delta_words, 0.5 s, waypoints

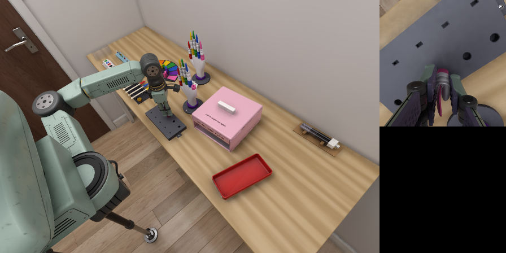R -205 658 607, 0 100 0, -3 0 100, 14. Base. Camera 1495, -12 79 60, 99 15 0

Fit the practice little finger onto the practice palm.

R right 32 up 141 near 2 cw 10 close 14 B500500500
